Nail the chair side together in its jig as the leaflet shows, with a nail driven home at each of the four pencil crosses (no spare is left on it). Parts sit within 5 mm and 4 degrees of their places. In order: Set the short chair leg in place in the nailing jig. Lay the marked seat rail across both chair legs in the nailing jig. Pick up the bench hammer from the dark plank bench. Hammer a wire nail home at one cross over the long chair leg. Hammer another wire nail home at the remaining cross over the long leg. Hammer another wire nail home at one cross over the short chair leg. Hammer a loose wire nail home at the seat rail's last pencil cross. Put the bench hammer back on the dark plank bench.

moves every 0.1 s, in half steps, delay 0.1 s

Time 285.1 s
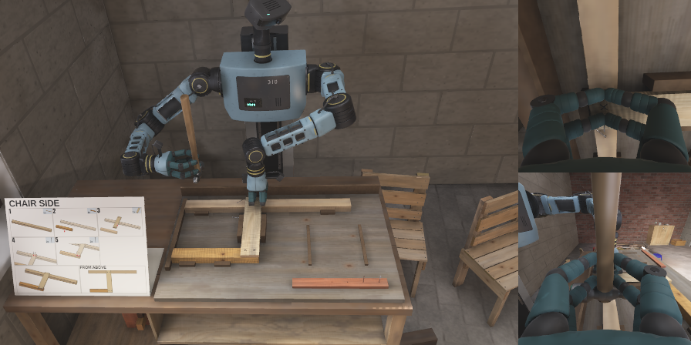C538 R430721544600500491491499400016t520485630i519517631m481517631r481483631e375728626 L481761536503600500488500401000t519506608i519493608m481495608r481506607e551686557

Ri498463476m498461475r498537477 L498498496
Ri498463476m498461475r498537477 L498498496
Ri498463476m498461475r498537477 L500500497
Ri498463476m498461475r498537477 L500500497
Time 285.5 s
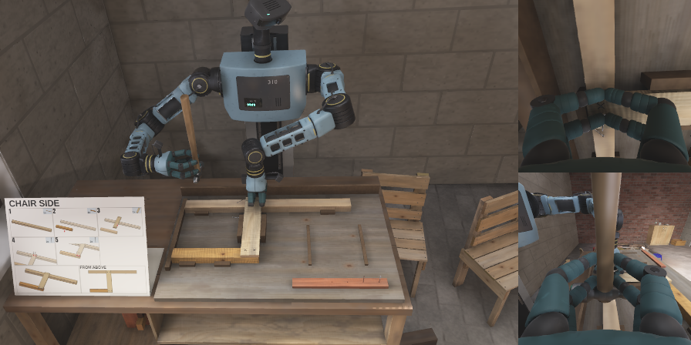C538 R430721544600500491491499400016t520485630i519517631m481517631r481483631e375728626 L480761535503600500488500401000t519506608i519493608m481494608r481507608e550686557

Ri498463476m498461475r498537477 L500500497
Ri498463476m498461475r498537477
Ri498463476m498461475r498537477 Lm500501500
Ri498463476m498461475r498537477 L502498501r500499500
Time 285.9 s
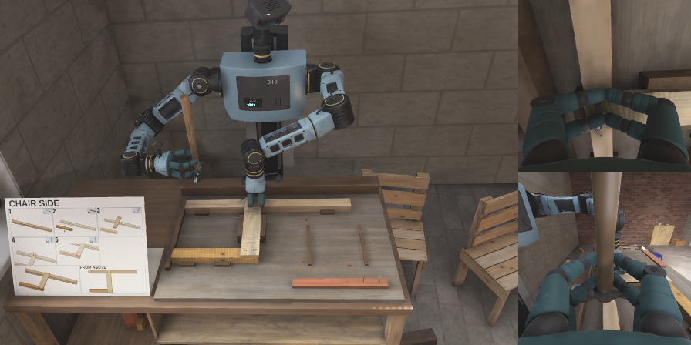C538 R430721544600500491491499400016t520485630i519517631m481517631r481483631e375728626 L480762534503600500488500401000t519506608i519493608m481493608r481508608e549687557

Ri498463476m498461475r498537477
Ri498463476m498461475r498537477
Ri498463476m498461475r498537477 Lm500502499r500498499
Ri498463476m498461475r498537477
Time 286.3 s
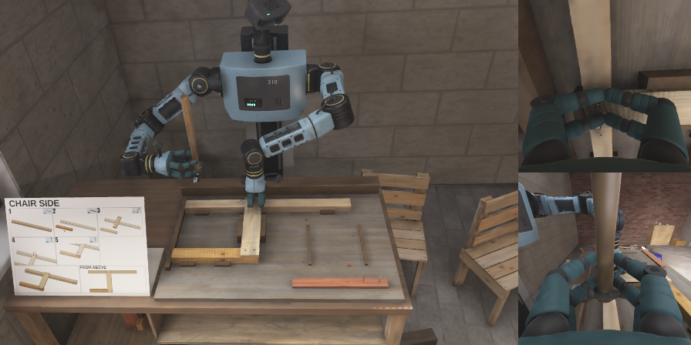C538 R430721544600500491491499400016t520485630i519517631m481517631r481483631e375728626 L480761534503600500488500401000t519506608i519493608m481493608r481507608e549687557

Ri498463476m498461475r498537477
Ri498463476m498461475r498537477
Ri498463476m498461475r498537477
Ri498463476m498461475r498537477 Lt500500499i500501499
Ri498463476m498461475r498537477 L503496503t500502500i500499500m500499500r500501500
Ri498463476m498461475r498537477 L503494503t500506501i500494501m500495501r500504501
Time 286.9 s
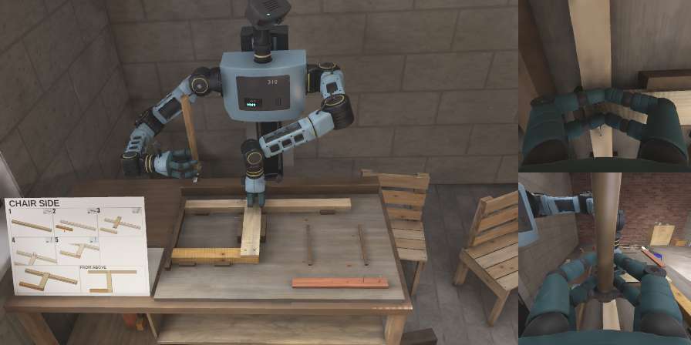C538 R430721544600500491491499400016t520485630i519517631m481517631r481483631e375728626 L480761534503600500488500401000t519506608i519493608m481494608r481507608e549687557

Ri498463476m498461475r498537477 L504492501500504500500t500508501i500492501m500493501r500507501
Ri498463476m498461475r498537477 L503492500500510500500m500493501
Ri498463476m498461475r498537477 L505494497500522500500
Ri498463476m498461475r498537477 L508498497500530500500t500501500i500499500m500498500
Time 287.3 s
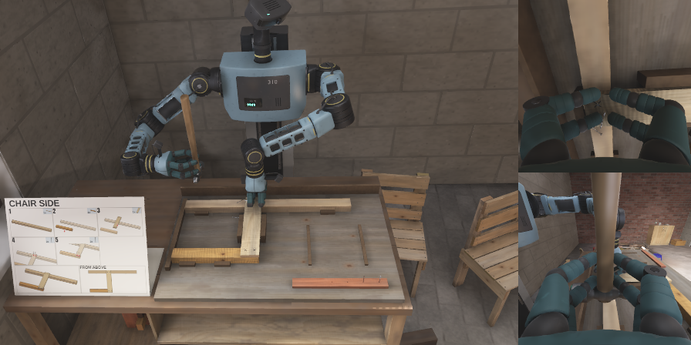C538 R430721544600500491491499400016t520485630i519517631m481517631r481483631e375728626 L480760534503600500485500401011t519514609i519487609m481488609r481512609e549686557

Ri498463476m498461475r498537477 L507502498500528500500t500499500
Ri498463476m498461475r498537477 L506502500500520500500t500499500
Ri498463476m498461475r498537477 L504504501e497498500
Ri498463476m498461475r498537477 L504504501
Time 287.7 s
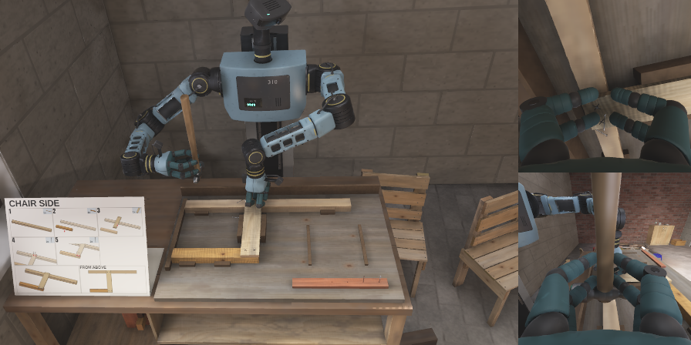C538 R430721544600500491491499400016t520485630i519517631m481517631r481483631e375728626 L481761533503600500470500405012t519514609i519485609m481486609r481514609e550687557

Ri498463476m498461475r498537477 L502504501
Ri498463476m498461475r498537477
Ri498463476m498461475r498537477
Ri498463476m498461475r498537477
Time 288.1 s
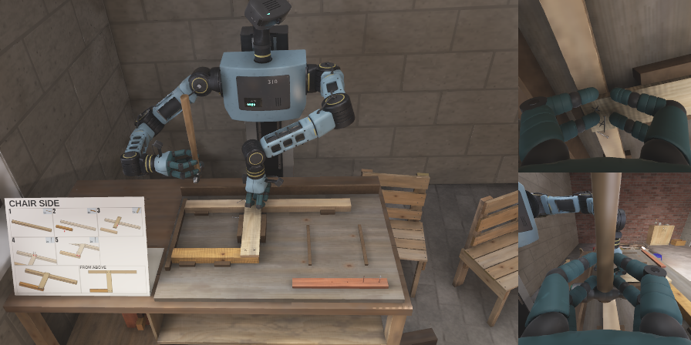C538 R430721544600500491491499400016t520485630i519517631m481517631r481483631e375728626 L481761533503600499468500405012t519514609i519485609m481486609r481514609e549686557

Ri498463476m498461475r498537477
Ri498463476m498461475r498537477
Ri498463476m498461475r498537477 Lm500499501
Ri498463476m498461475r498537477
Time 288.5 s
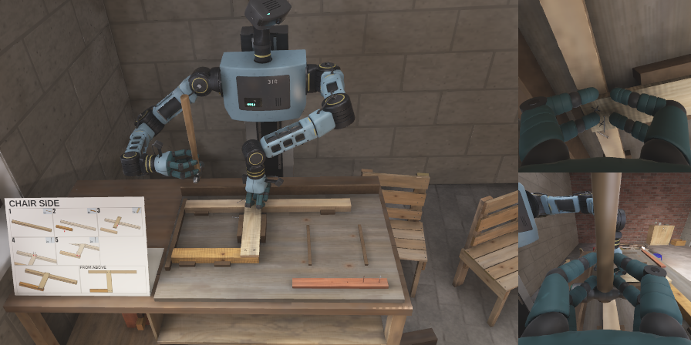C538 R430721544600500491491499400016t520485630i519517631m481517631r481483631e375728625 L481761533503600500468500405012t519514609i519485609m481486609r481514609e549686557

Ri498463476m498461475r498537477
Ri498463476m498461475r498537477 Lr500501501
Ri498463476m498461475r498537477
Ri498463476m498461475r498537477
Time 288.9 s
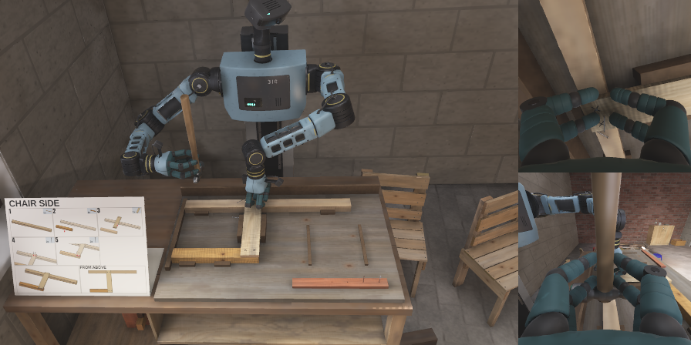C538 R430721544600500491491499400016t520485630i519517631m481517631r481483631e375728626 L481761533503600500468500405012t519514609i519485609m481486609r481514609e549686557

Ri498463476m498461475r497537477
Ri498463476m498461475r497537477 Lr500501502
Ri498463476m498461475r497537477
Ri498463476m498461475r497537477
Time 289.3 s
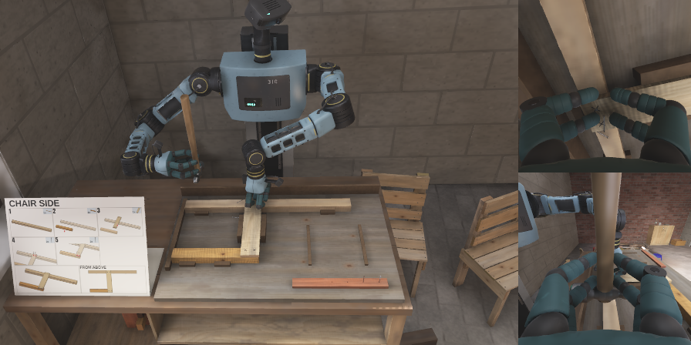C538 R430721544600500491491499400016t520485630i519517631m481517631r481483631e375728626 L481761533503600500468500405012t519514609i519485609m481486609r481514609e549686557

Ri498463476m498461475r497537477
Ri498463476m498461475r497537477
Ri498463476m498461475r497537477 L503502503
Ri498463476m498461475r497537477
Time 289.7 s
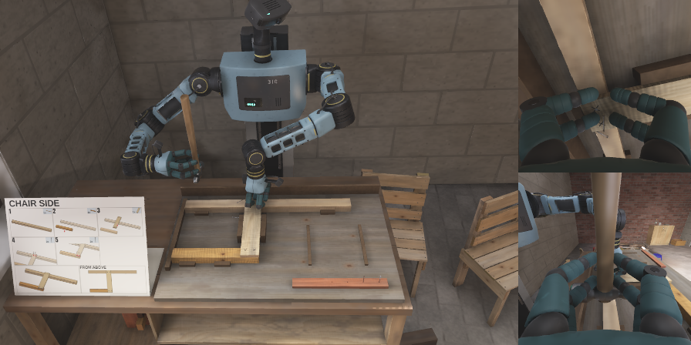C538 R430721544600500491491499400016t520485630i519517631m481517631r481483631e375728626 L481761533503600499468500405012t519514609i519485609m481486609r481514609e550686557

Ri498463476m498461475r497537477 Lt500495500i500505500m500504501r500495501
Ri498463476m498461475r497537477 Lm500505500r500495500
Ri498463476m498461475r497537477 Lt500495500i500505500r500495500
Ri498463476m498461475r497537477 Lt500495500i500505500m500505500r500495500
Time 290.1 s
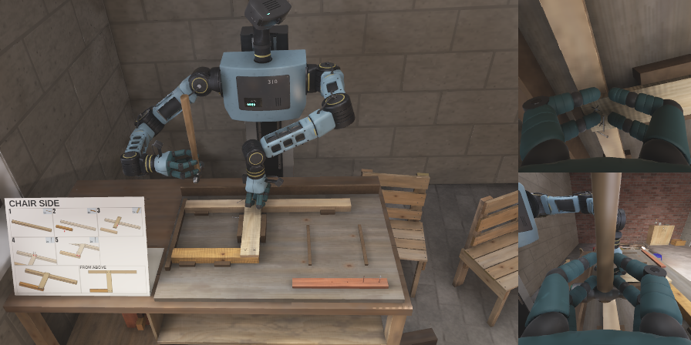C538 R430721544600500491491499400016t520485630i519517631m481517631r481483631e375728626 L481761533503600500468500405004t519510609i519489609m481490609r481510609e550686557

Ri498463476m498461475r497537477 Lt500495500i500505500m500505501r500495501
Ri498463476m498461475r497537477 Li500505500m500504501r500496501
Ri498463476m498461475r497537477 Lt500499499i500502498m500501499r500499499
Ri498463476m498461475r497537477 Lt500499498i500502497
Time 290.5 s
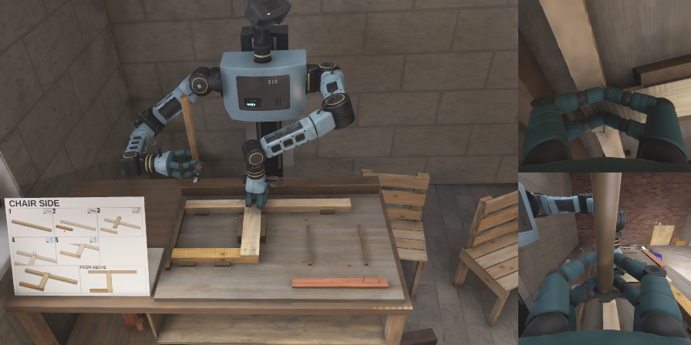C538 R430721544600500491491499400016t520485630i519517631m481517631r481483631e375728625 L481761533503600500468500405000t519506610i519493610m481494609r481506609e550686557

Ri498463476m498461475r497537477 Li500502497
Ri498463476m498461475r497537477
Ri498463476m498461475r497537477
Ri498463476m498461475r497537477
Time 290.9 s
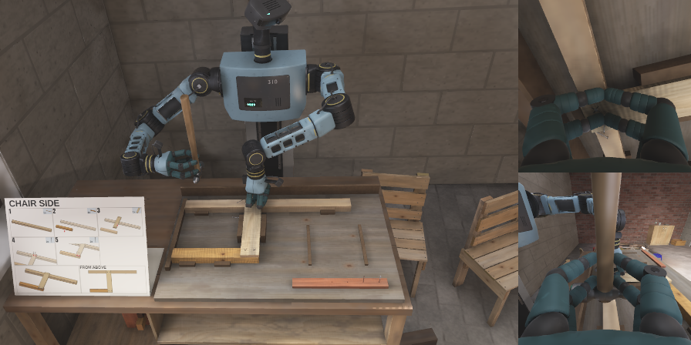C538 R430721544600500491491499400016t520485630i519517631m481517631r481483631e375728626 L481762533503600500468500405000t519506609i519493609m481493608r481506608e549686557

Ri498463476m498461475r497537477 Lr500501500
Ri498463476m498461475r497537477 Lm500499500
Ri498463476m498461475r497537477 L503498503499498502500
Ri498463476m498461475r497537477 L503498503499494502500
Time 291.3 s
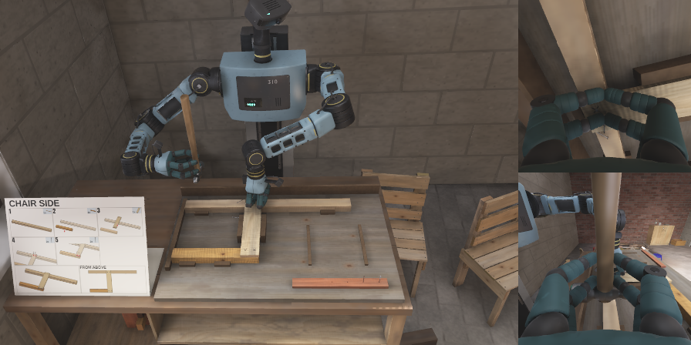C538 R430721544600500491491499400016t520485630i519517631m481517631r481483631e375728626 L481762533503600500468500405000t519506609i519493609m481493608r481506608e549686557

Ri498463476m498461475r497537477 L503498503500488500500
Ri498463476m498461475r497537477 L502500504500486500500m500501500r500499500
Rt500523489i498463476m498461475r497537477 L500500503500484500500
Ri498463476m498461475r497537477 L502500504500484500500
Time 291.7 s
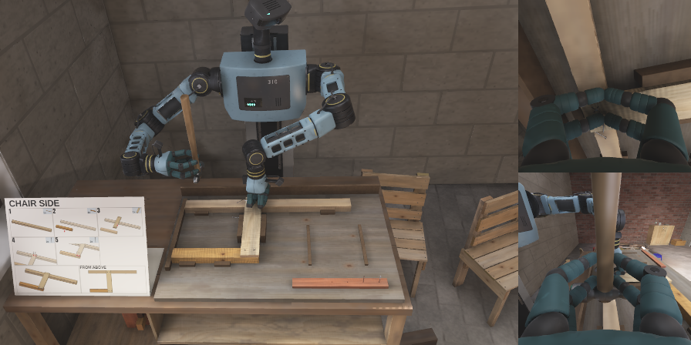C538 R430721544600500491491499400016t520485630i519517631m481517631r481483631e375728626 L481762533503600500475500403000t519506609i519493609m481493608r481506608e550686557

Ri498463476m498461475r497537477 L503498503500484500500
Ri498463476m498461475r497537477 L503498503500486500500
Ri498463476m498461475r497537477 L503500503500486500500t500500499
Ri498463476m498461475r497537477 L502500504500484500500
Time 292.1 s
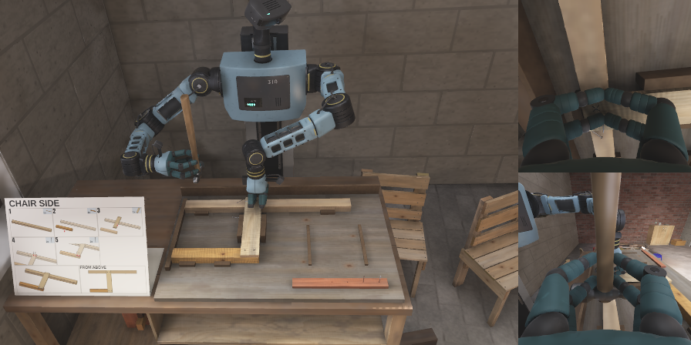C538 R430721544600500491491499400016t520485630i519517631m481517631r481483631e375728626 L481761533503600500483500401000t519506609i519493609m481493608r481506608e550686557

Ri497463476m498461475r497537477 L502500504500486500500
Ri497463476m498461475r497537477 L500500503500488500500
Ri497463476m498461475r497537477 L502500501500492500500t500499500
Ri497463476m498461475r497537477 Lm500499500
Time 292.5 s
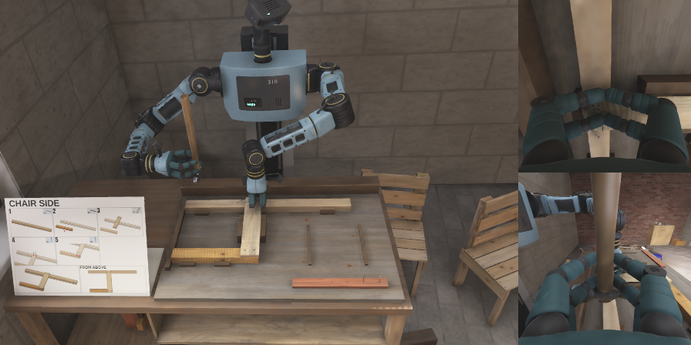C538 R430721544600500491491499400016t520485630i519517631m481517631r481483631e375728626 L481761534503600500492500400000t519507608i519493608m481494607r481506608e549686557

Ri497463476m498461475r497537477 Lr500501500
Ri497463476m498461475r497537477
Ri497463476m498461475r497537477
Ri497463476m498461475r497537477
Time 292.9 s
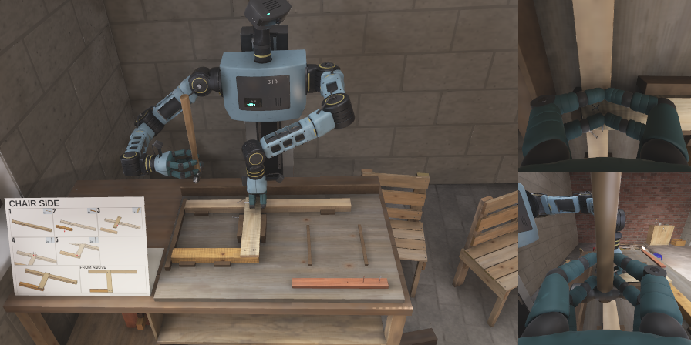C538 R430721544600500491491499400016t520485630i519517631m481517631r481483631e375728626 L481762533503600500494500400000t519506609i519493608m481493607r481506608e549686557

Ri497463476m498461475r497537477
Ri497463476m497461475r497537477
Ri497463476m497461475r497537477 L500498503r500499500
Ri497463476m497461475r497537477 L499500504500498500500m500501500
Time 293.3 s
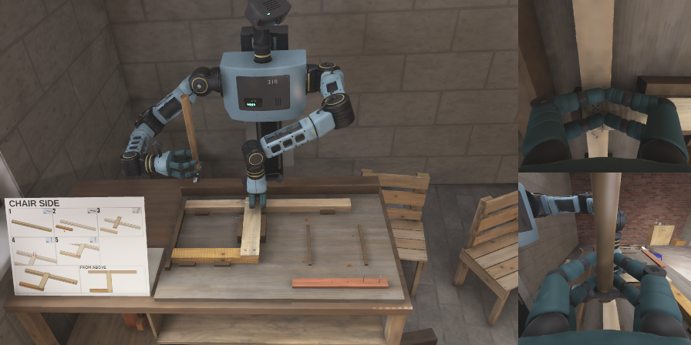C538 R430721544600500491491499400016t520485630i519517631m481517631r481483631e375728626 L481762533503600500494500400000t519506609i519493608m481493607r481507608e549686557

Ri497463476m497461475r497537477 L496500505500496500500
Ri497463476m497461475r497537477 L496500505
Ri497463476m497461475r497537477 L496498505497496500500
Ri497463476m497461475r497537477 L496498505497496500500
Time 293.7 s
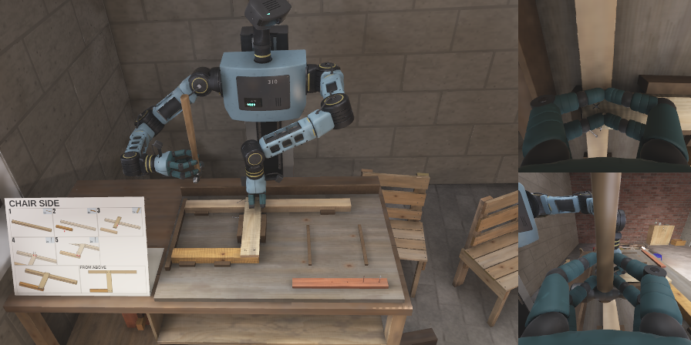C538 R430721544600500491491499400016t520485630i519517631m481517631r481483631e375728626 L480762534503600500495501400000t519506609i519493608m481493607r481506607e549686557

Ri497463476m497461475r497537477 L495498503500496500500
Ri497463476m497461475r497537477 L495498503500496500500r500501500
Ri497463476m497461475r497537477 Lt500498498i500503498m500501499r500499499
Ri497463476m497461475r497537477 L497500503500498500500t500498499
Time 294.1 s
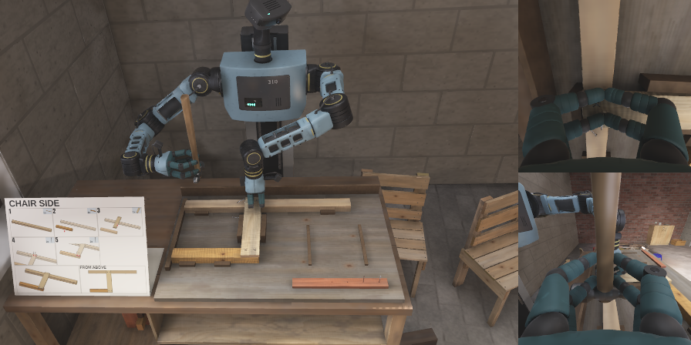C538 R430721544600500491491499400016t520485630i519517631m481517631r481483631e375728626 L479762534503600500498500400000t519506609i519493608m481493607r481506608e548686557

Ri497463476m497461475r497537477 Li500502499m500501500r500499500
Ri497463476m497461475r497537477 Lr500498499
Ri497463476m497461475r497537477 Lt500498499i500503498m500502499
Ri497463476m497461475r497537477 Li500503498m500502499
Ri497463476m497461475r497537477 Lm500503499r500497499
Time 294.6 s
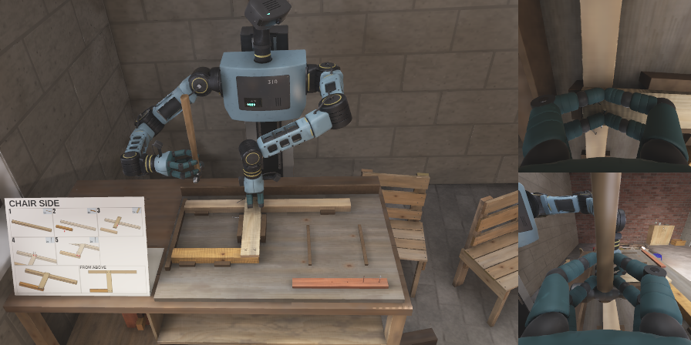C538 R430721544600500491491499400016t520485630i519517631m481517631r481483631e375728626 L478762534503600500499500400000t519506608i519493609m481493608r481506608e547686557

Ri497463476m497461475r497537477 L503496503
Ri497463476m497461475r497537477 L503494503
Ri497463476m497461475r497537477 L503492503
Ri497463476m497461475r497537477 L504490501i500504498
Ri497463476m497461475r497537477 L508492499i500502499m500501499r500499499
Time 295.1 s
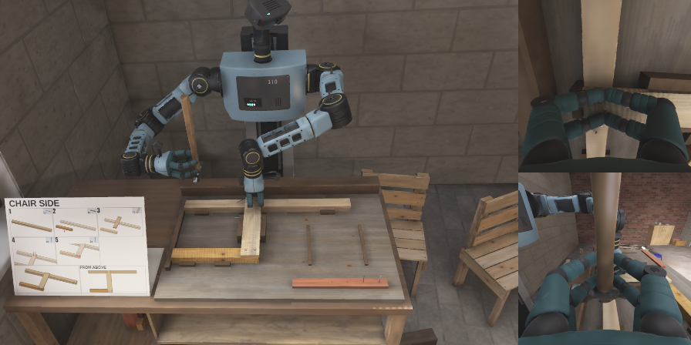C538 R430721544600500491491499400016t520485630i519517631m481517631r481483631e375728626 L478761534503600500499500400000t519506608i519493609m481493608r481506608e547686557

Ri497463476m497461475r497537477 L513496498500504500500
Ri497463476m497461475r497537477 L515498495
Ri497463476m497461475r497537477 L516498493500504500500t500499499
Ri497463476m497461475r497537477 L516498493499504502500
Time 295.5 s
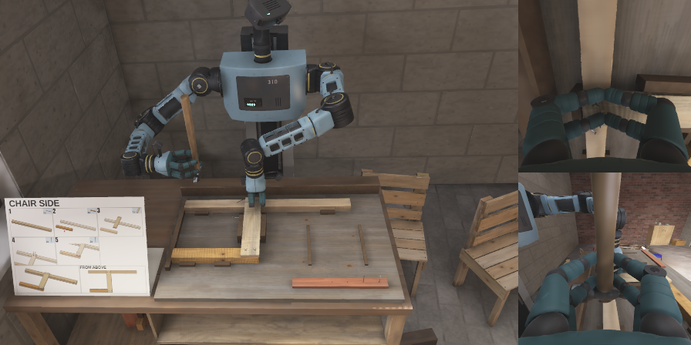C538 R430721544600500491491499400016t520485630i519517631m481517631r481483631e375728626 L481760533503600500497500400000t519506608i519493609m481493608r481506608e549685557

Ri497463476m497461475r497537477 L517498496499506502500t500500499i500501498
Ri497463476m497461475r497537477 L515500495
Ri497463476m497461475r497537477 L513502498
Ri497463476m497461475r497537477 L508504499t500499500i500501499
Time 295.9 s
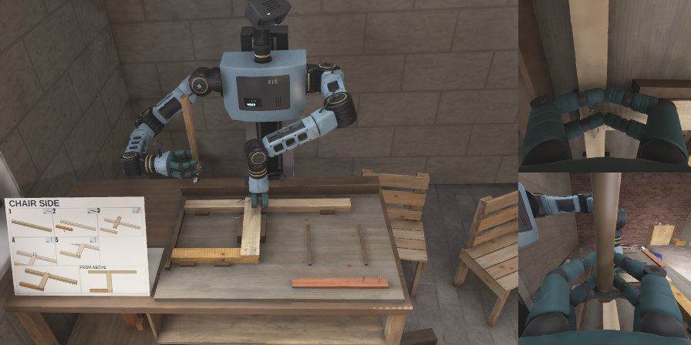C538 R430721544600500491491499400016t520485630i519517631m481517631r481483631e375728626 L483760532502600500494500400000t519506608i519493608m481493608r481506608e551685557

Ri497463476m497461475r497537477 L504506501
Ri497463476m497461475r497537477 L500504503
Ri497463476m497461475r497537477
Ri497463476m497461475r497537477 L497500503i500502499
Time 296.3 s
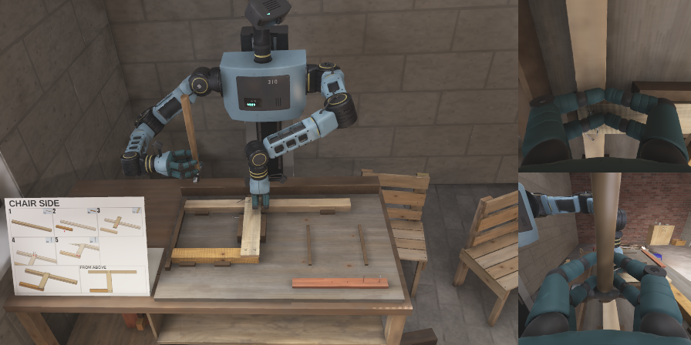C538 R430721544600500491491499400016t520485630i519517631m481517631r481483631e375728626 L483761532503600500494500400000t519506608i519493608m481493608r481506608e551686557

Ri497463476m497461475r497537477 L496500505
Ri497463476m497461475r497537477 L495500503
Ri497463476m497461475r497537477 L495498503
Ri497463476m497461475r497537477 L496498505
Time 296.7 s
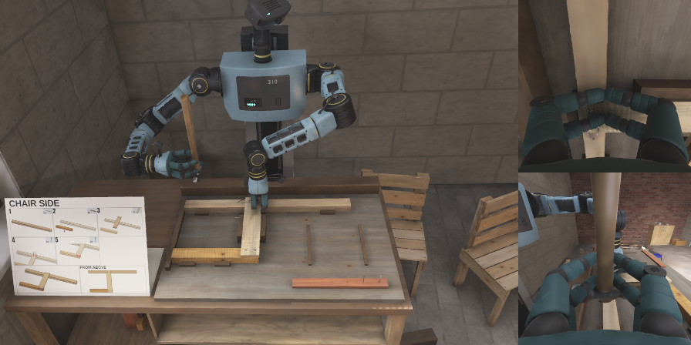C538 R430721544600500491491499400016t520485630i519517631m481517631r481483631e375728626 L482761532503600500494500400000t519506609i519493608m481493608r481506608e550686557

Ri497463476m497461475r497537477 L496498505
Ri497463476m497461475r497537477 L496498505
Ri497463476m497461475r497537477 L497498503
Ri497463476m497461475r497537477 Lt500498499r500498499
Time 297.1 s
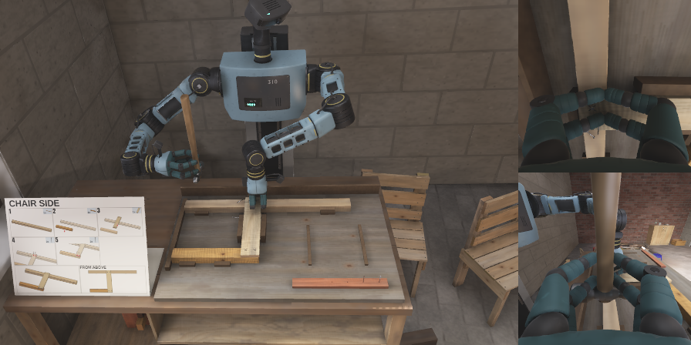C538 R430721544600500491491499400016t520485630i519517631m481517631r481483631e375728626 L481761532503600500494500400000t519506609i519493608m481493608r481506608e549686557

Ri497463476m497461475r497537477
Ri497463476m497461475r497537477 L503496503
Ri497463476m497461475r497537477 L504492501t500499499i500502499
Ri497463476m497461475r497537477 L504490501
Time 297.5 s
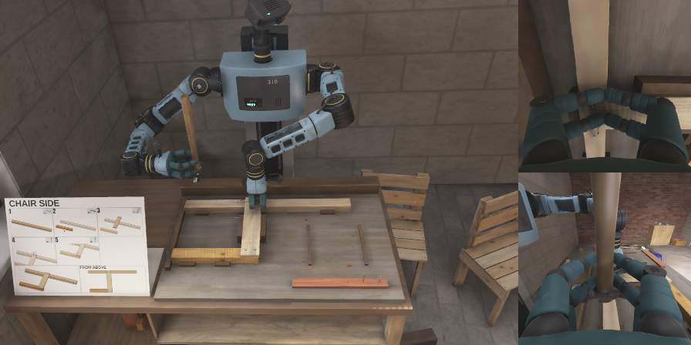C538 R430721544600500491491499400016t520485630i519517631m481517631r481483631e375728626 L481761532503600500494500400000t519506608i519493608m481493608r481506608e549686557

Ri497463476m497461475r497537477 L504490501
Ri497463476m497461475r497537477
Ri497463476m497461475r497537477
Ri497463476m497461475r497537477 Lr500499499
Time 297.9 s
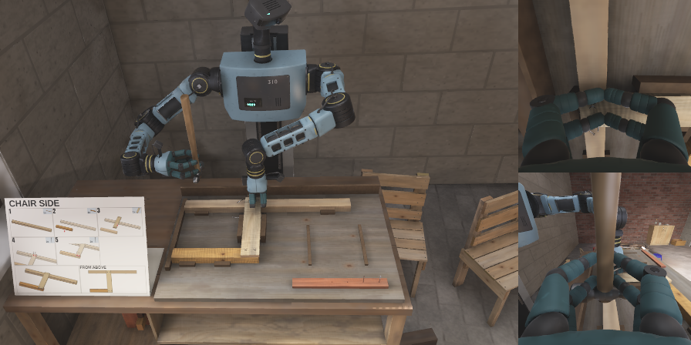C538 R430721544600500491491499400016t520485630i519517631m481517631r481483631e375728626 L481760532503600500494500400000t519506608i519493608m481493608r481506608e550685557

Ri497463476m497461475r497537477 L503498503
Ri497463476m497461475r497537477 Lt500499500
Ri497463475m497461474r497537476
Ri497463475m497461474r497537476 L502500501t500500499
Ri497463476m497461475r497537477 L502502501t500500499
Ri497463476m497461475r497537477 L500506503r500498499
Ri497463476m497461475r497537477 L500508503i500501499
Ri497463476m497461475r497537477 L499506504
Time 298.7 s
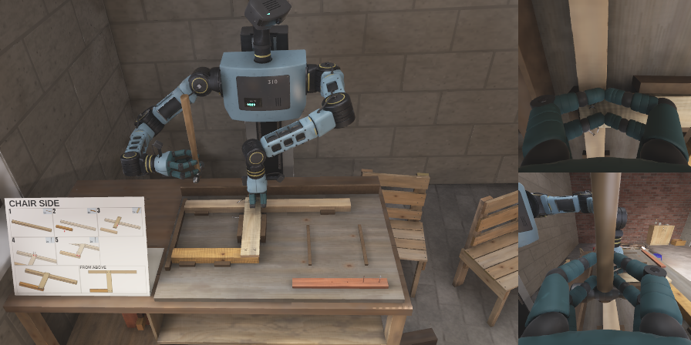C538 R430721544600500491491499400016t520485630i519517630m481517631r481483631e375728626 L481760532503600500494500400000t519507608i519493608m481493608r481506608e550686557

Ri497463476m497461474r497537477 L499504504t500499500
Ri497463476m497461474r497537477 L497502503
Ri497463476m497461475r497537477 L497500503i500502499
Ri497463476m497461475r497537477 L496498505
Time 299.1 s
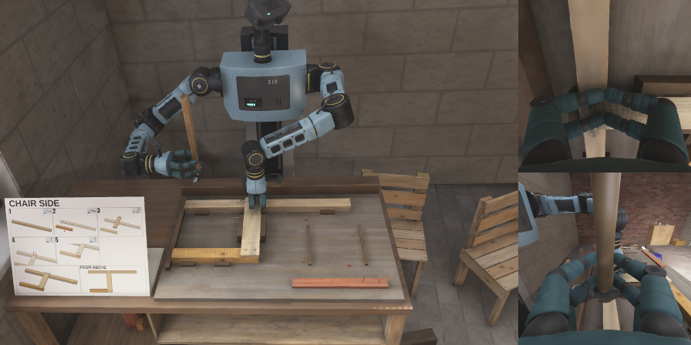C538 R430721544600500491491499400016t520485630i519517630m481517631r481483631e375728626 L480761532503600500494500400000t519506608i519493608m481493608r481506608e549686557

Ri497463476m497461475r497537477 L496498505
Ri497463476m497461474r497537477 Lt500499499
Ri497463476m497461474r497537477 Lt500498499
Ri497463476m497461474r497537477 Li500502499
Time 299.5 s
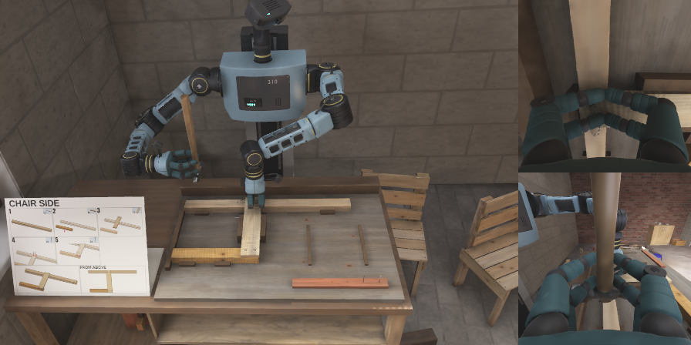C538 R430721544600500491491499400016t520485630i519517630m481517631r481483631e375728626 L479761533503600500494500400000t519506608i519493608m481493608r481506608e548686557

Ri497463476m497461474r497537476
Ri497463476m497461474r497537476 L504498501
Ri497463476m497461475r497537477 L507496501t500499499
Ri497463476m497461475r497537477 L507492501
Ri497463476m497461474r497537477 L504488501
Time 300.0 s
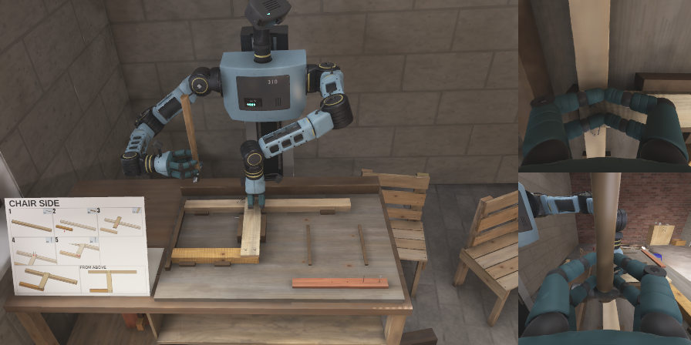C538 R430721544600500491491499400016t520485630i519517630m481517631r481483631e375728626 L480761532503600500494500400000t519506608i519493609m481493608r481506608e548686557

Ri497463476m497461474r497537476 L499484504i500501499
Ri497463476m497461474r497537476 L493480505500502503500
Ri497463476m497461474r497537476 L485474508500502506500
Ri497463476m497461474r497537476 L479470509500500506500
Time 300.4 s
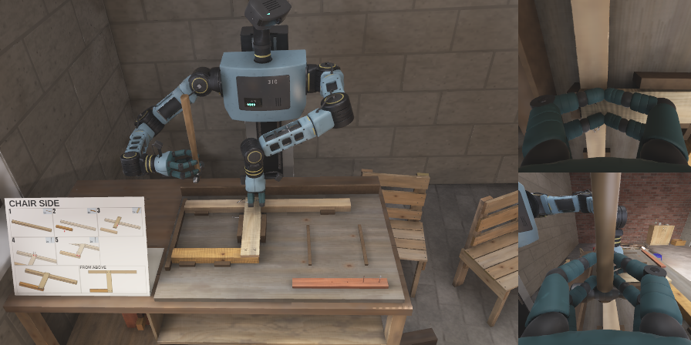C538 R430721544600500491491499400016t520485630i519517630m481517631r481483631e375728626 L479759533502600500494500400000t519506608i519493609m481493608r481506608e549685557

Ri497463476m497461474r497537476 L475468510501500508500
Ri497463476m497461474r497537476 L474468512501500508500
Ri497463476m497461474r497537476 L477472512501500508500
Ri497463476m497461474r497537476 L481476510
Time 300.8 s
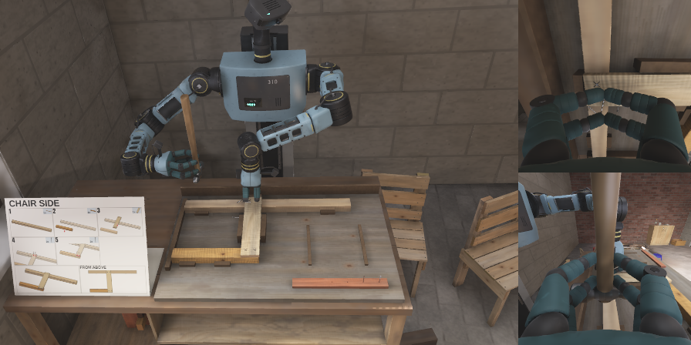C538 R430721544600500491491499400016t520485630i519517630m481517631r481483631e375728626 L475754534498600500494500400000t519506608i519493608m481493608r481506608e548684558

Ri497463476m497461474r497537476 L488484505
Ri497463476m497461474r497537476 L495490503500500503500
Ri497463476m497461474r497537476 L500496503
Ri497463476m497461474r497537476
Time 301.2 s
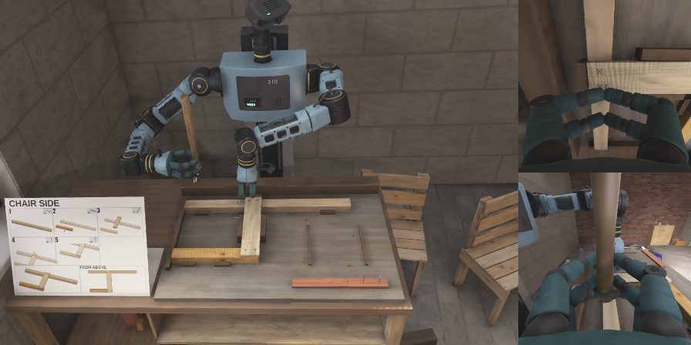C538 R430721544600500491491499400016t520485630i519517630m481517631r481483631e375728626 L472750535495600500494500400000t519506608i519493608m481493608r481506608e547683558

Ri497463476m497461474r497537476 Li500502499
Ri497463476m497461474r497537476 Lt500505503i500501501m500501501r500499501
Ri497463476m497461474r497537476
Ri497463476m497461474r497537476 Li500497502
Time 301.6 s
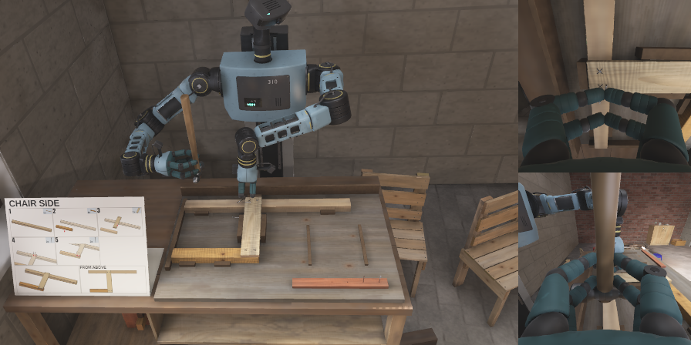C538 R430721544600500491491499400016t520485630i519517630m481517631r481483631e375728626 L472750535495600500494500400000t519508610i519493609m481493609r481506609e547683558

Ri497463476m497461474r497537476 Lt500505503i500497502m500501501r500499501
Ri497463476m497461474r497537476 Lt500505503
Ri497463476m497461474r497537476 Lt500505503i500497502
Ri497463476m497461474r497537476 Lt500505503i500497502m500501501r500499501
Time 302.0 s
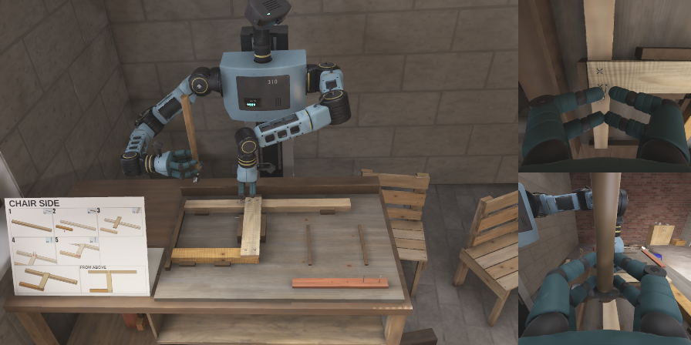C538 R430721544600500491491499400016t520485630i519517630m481517631r481483631e375728626 L472750535495600500494500400006t519513613i519491611m481493610r481507610e547683558

Ri497463476m497461474r497537476 Lt500505503
Ri497463476m497461474r497537476 Lt500505503i500497502
Ri497463476m497461474r497537476 Lt500505502i500497501
Ri497463476m497461474r497537476 Lt500505502i500497502m500501501r500499501
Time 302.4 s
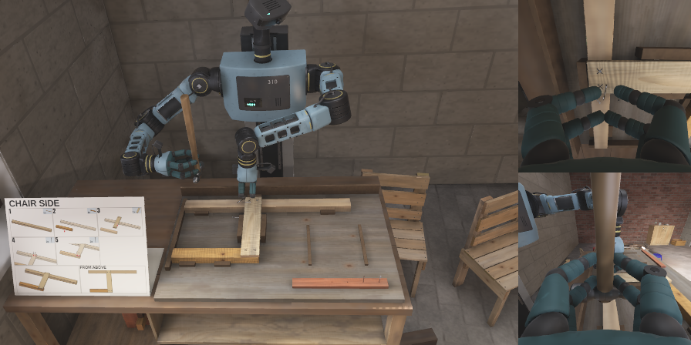C538 R430721544600500491491499400016t520485630i519517630m481517631r481483631e375728626 L472750535495600500494500400016t519520617i519488613m481493612r481507612e547683558

Ri497463476m497461474r497537476 Lt500505502i500497502
Ri497463476m497461474r497537476 Lt500505502i500497502
Ri497463476m497461474r497537476 Lt500506502i500497502
Ri497463476m497461474r497537476 Lt500516505i500487505m500506502r500494502
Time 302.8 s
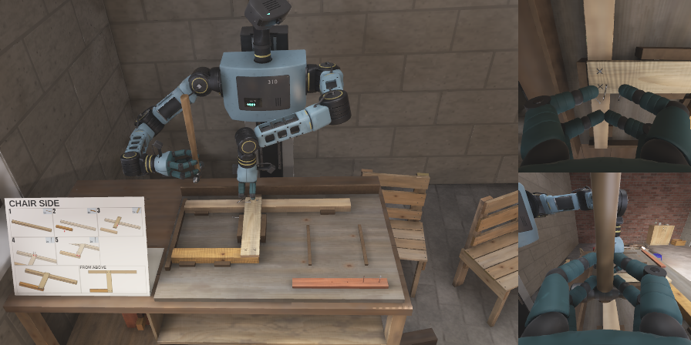C538 R430721544600500491491499400016t520485630i519517630m481517631r481483631e375728626 L472750535495600500494500400024t519525619i519485615m481493613r481507613e547683558

Ri497463476m497461474r497537476 L502500501t500516505i500487505
Ri497463476m497461474r497537476 L502502501t500515504i500487504
Ri497463476m497461474r497537476 L503506503t500513503i500487503m500506502r500494502
Ri497463476m497461474r497537476 L503510503499500502500t500512502i500489502m500506501r500495501
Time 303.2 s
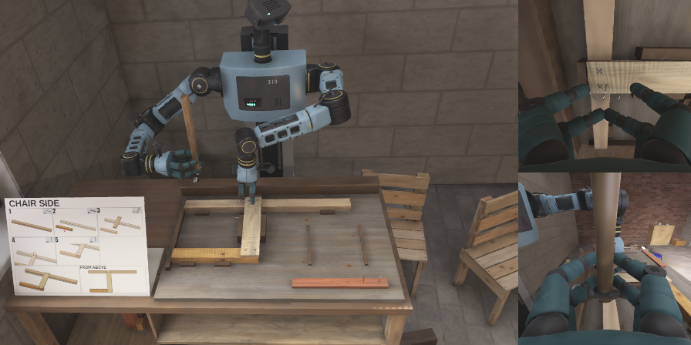C538 R430721544600500491491499400016t520485630i519517630m481517631r481483631e375728626 L472751535495600500494500400056t519544625i519471620m481494617r481506618e547683558

Ri497463476m497461474r497537476 L503514503t500511502i500491502m500505502r500496502
Ri497463476m497461474r497537476 L503514503500500503500t500511501i500493502m500503502r500498502
Ri497463476m497461474r497537476 L503512503t500511500i500494502m500502502r500499502
Ri497463476m497461474r497537476 Lt500511499i500495502m500500503r500500503
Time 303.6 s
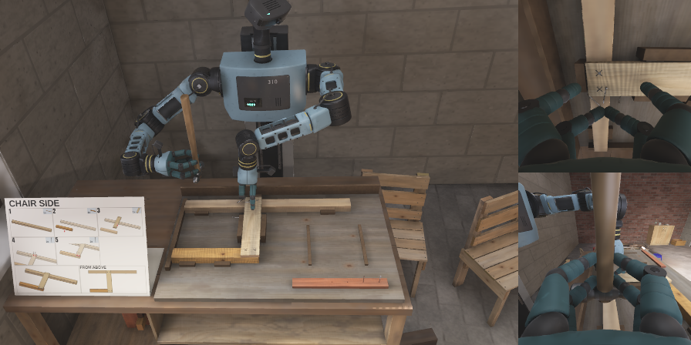C538 R430721544600500491491499400016t520485630i519517630m481517631r481483631e375728626 L472753535494600500494500400078t518556627i519462622m481494622r481506622e547684558

Ri497463476m497461474r497537476 Lt500511499i500495502m500499503r500500503
Ri497463476m497461474r497537476 Lt500510498i500495502m500498503r500501503
Ri497463476m497461474r497537476 Lt500510497i500495501m500498503r500502503
Ri497463476m497461474r497537476 Lt500510496i500495501m500497503r500503503
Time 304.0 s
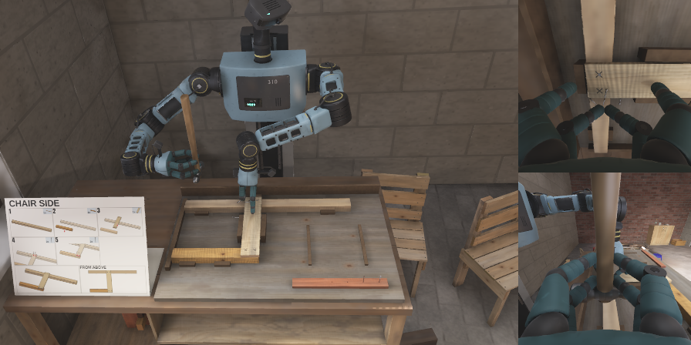C538 R430721544600500491491499400016t520485630i519517630m481517631r481483631e375728626 L472754535494600501494500400098t518570626i519456624m481492626r481508626e547684558

Ri497463476m497461474r497537476 Lt500509497i500495501m500497503r500504503
Ri497463476m497461474r497537476 Lt500495505i500505504m500496503r500504503
Ri497463476m497461474r497537476 Lt500500503i500505504m500497503r500504503
Ri497463476m497461474r497537476 Lt500510495i500500503
